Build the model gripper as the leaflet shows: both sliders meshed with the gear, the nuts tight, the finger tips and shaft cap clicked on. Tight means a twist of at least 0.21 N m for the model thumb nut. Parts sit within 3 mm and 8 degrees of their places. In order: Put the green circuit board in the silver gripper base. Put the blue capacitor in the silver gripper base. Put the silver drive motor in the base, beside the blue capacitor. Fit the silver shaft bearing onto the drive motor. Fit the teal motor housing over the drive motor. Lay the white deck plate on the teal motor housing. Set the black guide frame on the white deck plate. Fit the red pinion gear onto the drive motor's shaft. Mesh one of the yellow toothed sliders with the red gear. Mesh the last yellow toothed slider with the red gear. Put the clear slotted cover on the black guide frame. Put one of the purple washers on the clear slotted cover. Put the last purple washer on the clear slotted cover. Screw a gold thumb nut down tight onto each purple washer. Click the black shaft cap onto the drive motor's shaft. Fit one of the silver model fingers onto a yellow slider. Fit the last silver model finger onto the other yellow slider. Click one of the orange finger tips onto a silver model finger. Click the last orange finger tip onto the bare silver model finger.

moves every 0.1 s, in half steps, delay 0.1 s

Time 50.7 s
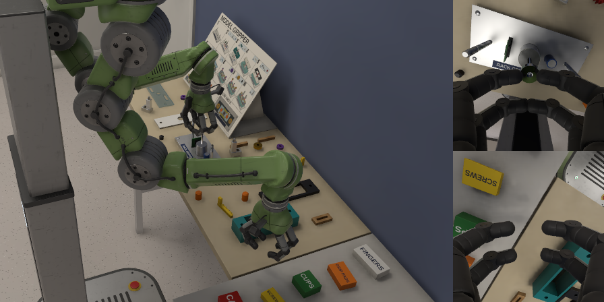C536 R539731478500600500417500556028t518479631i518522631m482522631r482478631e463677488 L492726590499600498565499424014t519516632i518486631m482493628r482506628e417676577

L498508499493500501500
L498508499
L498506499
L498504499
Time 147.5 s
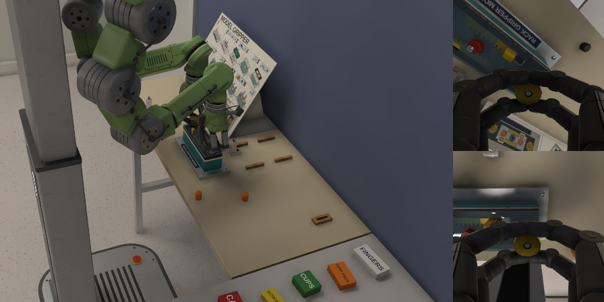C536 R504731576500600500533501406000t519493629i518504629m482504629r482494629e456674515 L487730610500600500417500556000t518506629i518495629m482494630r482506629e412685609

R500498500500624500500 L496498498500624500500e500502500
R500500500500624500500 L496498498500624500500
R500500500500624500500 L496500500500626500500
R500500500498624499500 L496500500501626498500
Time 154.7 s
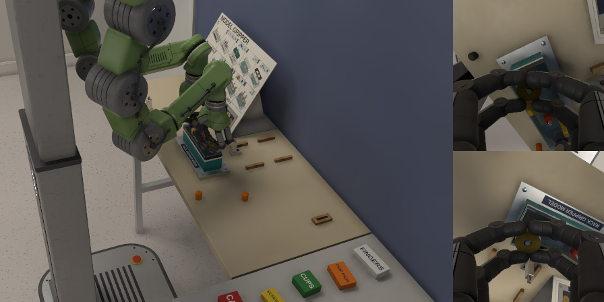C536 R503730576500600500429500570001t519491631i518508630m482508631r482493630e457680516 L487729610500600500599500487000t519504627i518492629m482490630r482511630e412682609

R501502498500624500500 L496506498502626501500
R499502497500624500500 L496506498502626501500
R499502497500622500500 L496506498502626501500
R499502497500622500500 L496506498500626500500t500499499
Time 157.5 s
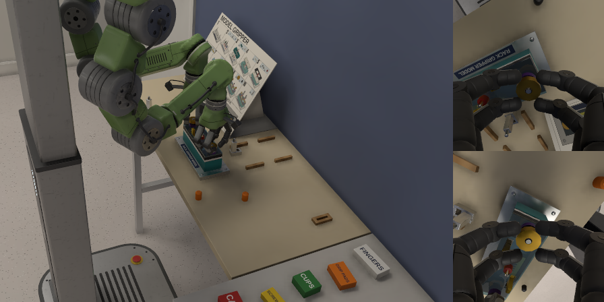C536 R504729576500600500449500414015t519485631i518515631m482515630r482485630e457676516 L487729610500600500491500600014t519515631i518485630m482485631r482515630e412684609

R498500499501376498500 L500498500500376500500
R498498499500378500500 L498498499500378500500
R498498499500378500500 L498500499500378500500
R500498500500376500500t500502500i500497500m500497500r500502500 L498500499500376500500t500497500i500503500m500503500r500497500
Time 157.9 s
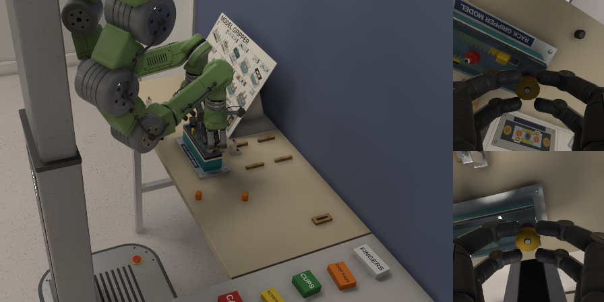C536 R504729576500600500535500406015t519485631i518515631m482515630r482485630e456673516 L487729610500600500417500555014t519515631i518485630m482485631r482515630e413685609

R498500499500376500500t500505500i500495500m500495500r500505500 L498498499500376500500t500495500i500505500m500505500r500495500
R500500500502386501500i500495500m500495500 L500500500500384500500m500505500r500495500
R498504499502428501500t500504500i500495500m500495500r500505500 L498504499500426500500t500496500i500505500m500505500r500495500
R498508499500472500500t500497500i500495500m500495500r500502500 L498508499t500496500i500505500m500505500r500495500
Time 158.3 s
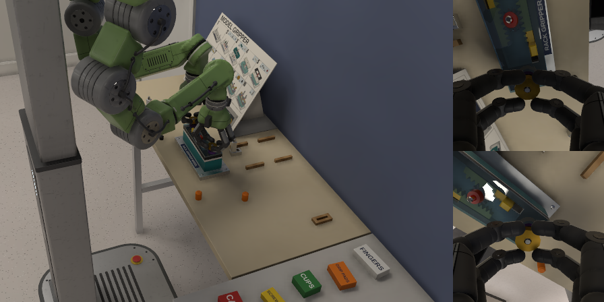C536 R504729576500600500593500463005t519490631i518511631m482511631r482488631e456671516 L487729610500600500403500475005t519511631i518490630m482489631r482510631e413686609

Rt500498500i500499500m500499500r500501500 Lt500496500i500504501m500501500r500495500
R496508498500500500500t500501499i500496497m500496497r500505497 L496508500500500500500t500496500i500504501r500494500
Rt500505498i500493495m500491494r500509495 Lt500501499i500505500m500500499
Rt500507496i500489493m500488492r500512493 Lt500498498i500503499m500504498r500497498
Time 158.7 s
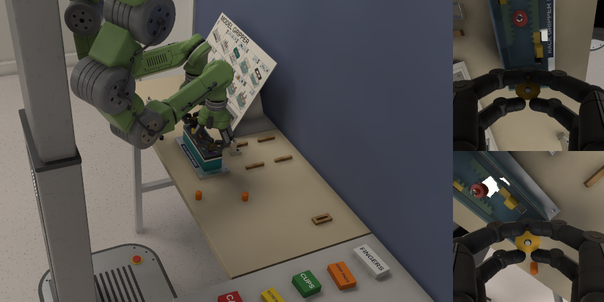C536 R504730576500600500595500468003t519490629i518508630m482510630r482489630e456670516 L487729610501600500405501469001t519508632i518490631m482489632r482509632e413686609

R499504497500510500500t500506497m500487493r500511495 L497510501499510502500t500495496i500508496m500509495r500492495
R499504497500552500500i500492496m500488493 L497508501499552502500t500492495i500512493m500513492r500488492
R498504499500596500500r500509496 L497508501502596501500t500492495i500513493m500514492r500487492
R498504499499620502500 L497508501502620501500
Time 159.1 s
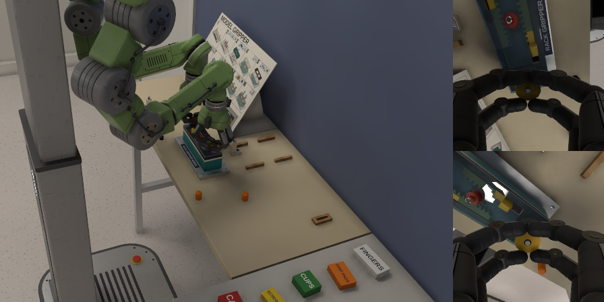C536 R504730576500600500585500447000t519492629i518506628m482509630r482491628e456671515 L487729610500600500400500492000t519507630i518491629m482491630r482507630e413686609

R498504499499626502500 L496506500502626501500
R498504499500626500500 L496506500499628502500
R498504499498626499500 L496508498499628502500
R500504500499626502500 L496508498502626501500
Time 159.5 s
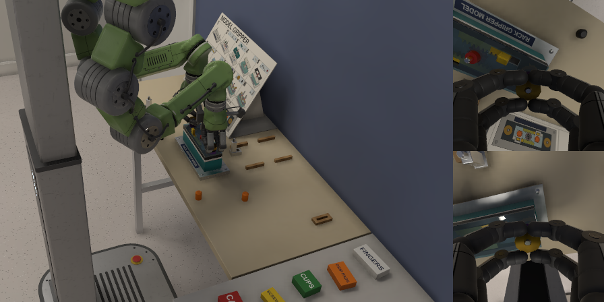C536 R504730576500600501513501401000t519492629i518506628m482509630r482491628e456674515 L488729610500600500431501573000t519507630i518491629m482492631r482508629e413685609

R500504500499626502500 L496508500502626501500
R500504500500626500500i500493497m500488492r500508497 L496508500502626501500
R500504500498628499500 L496508500499626502500
R500504500500628500500 L496508500499626502500
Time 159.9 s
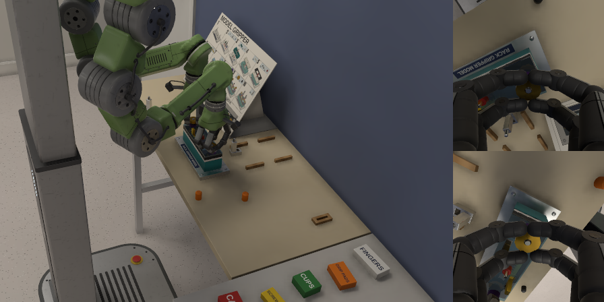C536 R503730576500600501431501428000t519492629i518507628m482509630r482491628e456676516 L488729610501600500513500599000t519507630i518491629m482492631r482508630e413684609

R500506500499626502500 L496508500500626500500
R501506498499626502500 L496508500500628500500
R501506498499626502500 L496508500502628501500
R501506498500628500500m500487491 L496508500502626501500
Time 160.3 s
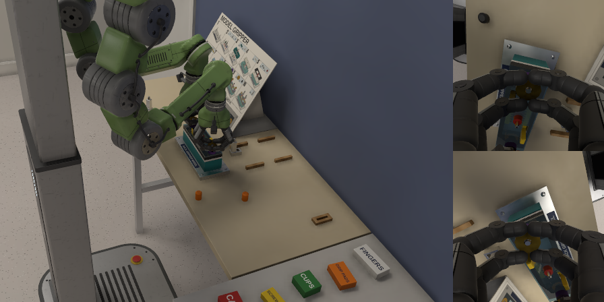C536 R503730576500600500400500509000t519492629i518507628m482509630r482491629e457679516 L488729610500600500586500551000t519507630i518491629m482492631r482508630e412683609

R501506498498628499500e500504500 L496508500500626500500
R501506498499626502500 L496508500500626500500
R501506498499626502500 L496508500500626500500
R501506498500626500500 L496508500499626502500
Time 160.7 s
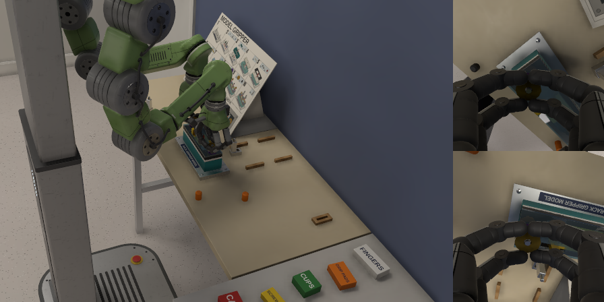C536 R503730576500600500445500583000t519492629i518507628m482509630r482491628e457680516 L487729610501600500594499465000t519507630i518491629m482492630r482508630e412681609

R501506498500626500500 L496508500501626503500
R502506496500626500500 L496508500500628500500
R500506496499628502500t500504498i500495499m500490493r500506499 L496508500500628500500i500512494r500488494
R499506497500626500500t500501500i500498500m500496498r500502500 L496508500499626502500t499496497i500508496m500507495r500492496
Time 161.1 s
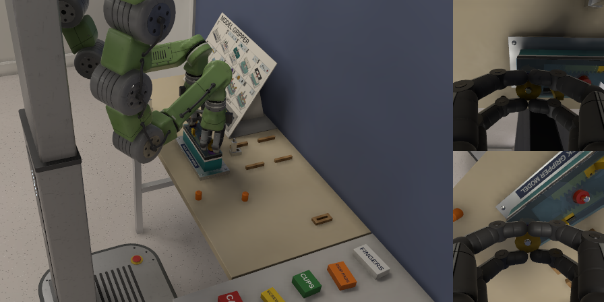C536 R504730576500600500530500595000t519492629i518507628m482509630r482491628e457682517 L487729610501600500531500405000t519507630i518491629m482492630r482508629e411679609

R499504497500618500500t500499500i500501500m500501500r500499500 L496506500501618503500t500503499i500500499m500499498r500501499
R499502497500578500500t500498500 L496504500500576500500t500508501i500494501m500494500r500507501
R499500497t500497500i500502500m500502500r500498500 L496502498500532500500t500508501i500493501m500493500r500508501
R499498497500508500500t500496500i500503500m500503500r500497500 L496498498t499507501i500493502m500492501r500508502
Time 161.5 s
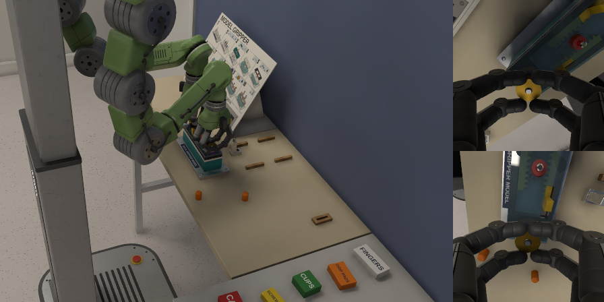C536 R504730576500600500583500556000t519491629i518507628m482509630r482491628e457683517 L487730610500600500466500406006t519512630i518489629m482489630r482511629e411677609

R499496497500494500500t500495500i500505500m500505500r500495500 L498494499500494500500t499502500i500494502m500497501r500503501
R499496497500452500500t500497500m500503500r500495501 L498494499500450500500i500498501
R498498499500406500500i500503501m500502500r500498501 L498498499500406500500t500499500i500501500r500499500
R498498499500382500500t500500501i500502501m500501500r500500501 L498500499500382500500
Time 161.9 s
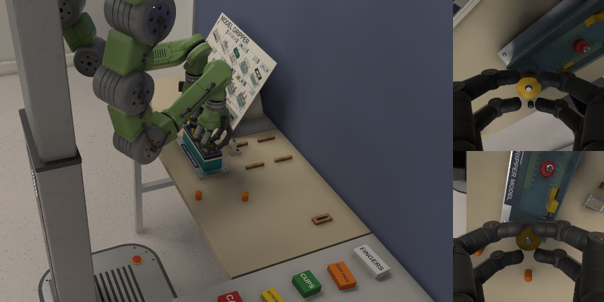C536 R504729576500600500568500573010t519487629i518512628m482514630r482486629e457683517 L487729610500600500488500401016t518516631i518483631m482484631r482516631e411677609

R498500499500376500500t500499501i500502501m500501500 L500500500500378500500
R500500500500376500500r500500501 L498500499500376500500
R498500499500376500500i500501501 L500500500500376500500
R498498499500378500500t499499501i500501501r500499501 L498500499500376500500
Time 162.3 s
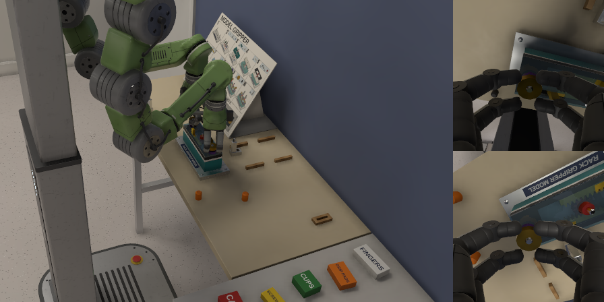C536 R504729576500600500486500599012t519486630i518514629m482514630r482486630e457681516 L487729610500600500570500428014t518515631i518485631m482485631r482515631e411679609

R498498499500378500500 L498500499500378500500
R498500499500376500500 L498500499500378500500
R498500499500376500500 L498500499500376500500
R500500500500376500500 L498500499500376500500
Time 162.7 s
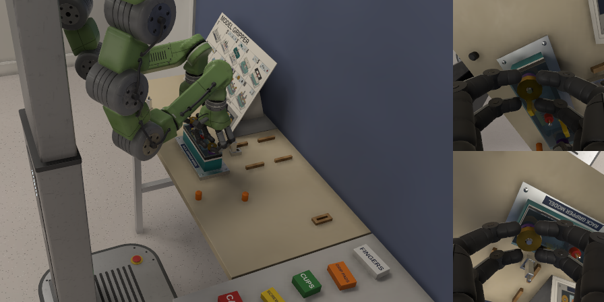C536 R504729576500600500414500551014t518485631i518514630m482515630r482485630e457680516 L487729610500600500600500509014t518515631i518485631m482485631r482515631e411681609

R498500499500378500500 L501498498500376500500
R498500499500376500500 L498500499500376500500
R498500499501376498500 L498498499500376500500
R498500499500376500500 L498500499500378500500
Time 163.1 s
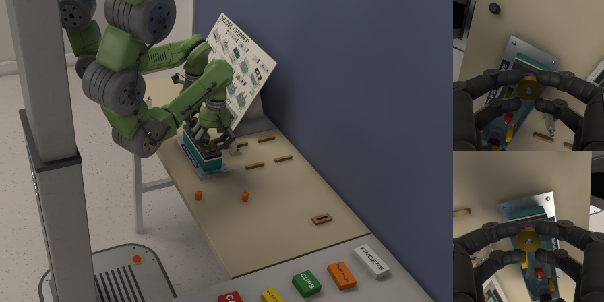C536 R504729576500600500406500465014t518485631i518514630m482515630r482485630e457678516 L487729610500600500555500584014t518515631i518485631m482485631r482515631e412682609

R498498499500378500500 L501500498500378500500
R498498499502378501500 L498500499499376502500
R498500499502376501500 L498498499500376500500
R500500500501376498500 L498500499500378500500
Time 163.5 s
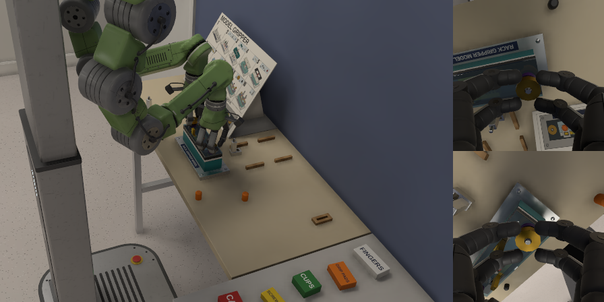C536 R504729576500600500469500405014t518485631i518514630m482515630r482485630e456675516 L487729610500600500469500595014t518515631i518485631m482485631r482515631e412684609

R498500499501378498500 L498500499500378500500
R498498499500378500500 L498500499500376500500
R498498499500376500500t500503500i500498500m500498500r500502500 L498500499500376500500t500497500i500503500m500503500r500497500
R500498500500376500500t500505500i500496500m500495500r500505500 L500498500500376500500t500495500i500505500m500505500r500495500
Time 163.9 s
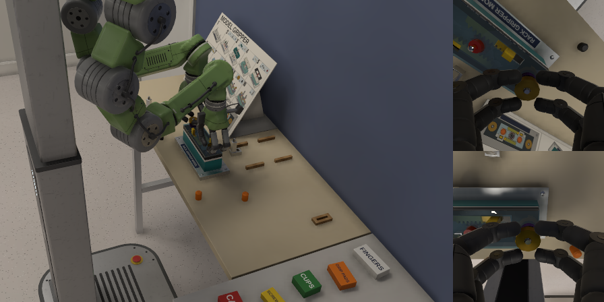C536 R504729576500600500555500416014t518485631i518514630m482515630r482485630e456673516 L487729610500600500406500535013t518515631i518485631m482485631r482515631e412684609

R498500499500384500500t500505500i500496500 L500500500500384500500i500505500m500505500r500495500
R498504499500426500500t500504500i500496500m500495500r500505500 L498504499500426500500t500496500i500505500m500505500r500495500
R499510497500472500500t500498500i500496500m500495500r500500499 L497508501500472500500t500501500i500499500m500501499r500495500
Rt500498500i500500501r500500499 Lt500498498i500504498m500505497r500496498
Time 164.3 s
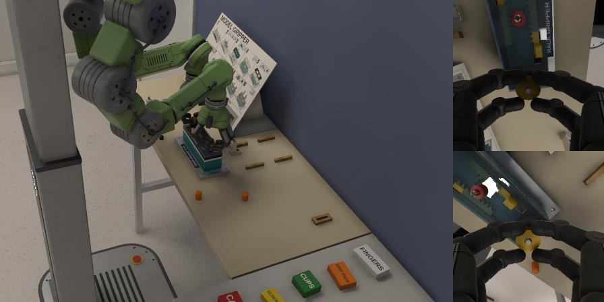C536 R504729576500600500595499468005t518490631i518511630m482511631r482489631e456670516 L487729610500600500404500470005t518511631i518490631m482488632r482510631e413685609

Rt500501500i500498499m500498499r500504499 Lt500496497i500509495m500510494r500492495
Rt500504498i500494496m500495496r500509496 L497508501500502500500t500493495i500513493m500514492r500488492
Rt500507497i500489493m500491494r500513493 Lt500494496
Rt500507497i500488493m500489494r500514493 Lm500511494
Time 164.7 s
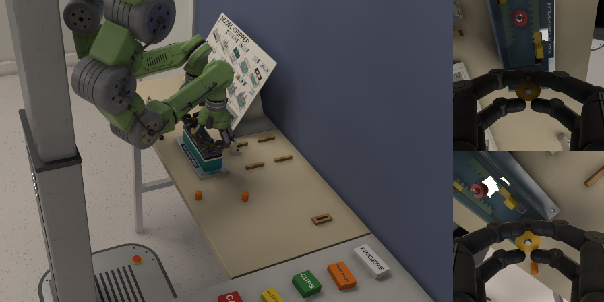C536 R504730576500600500595500468005t518490629i518510630m482509630r482488630e456670516 L487730610500600500405500470002t518509629i518490630m482490630r482511630e413685609

R498506499500510500500t500507497m500489494 L497506501500510500500
R499506497500550500500 L497506501500552500500
R499506497500596500500 L497506501499596502500
R499508497499620502500 L497506501499620502500
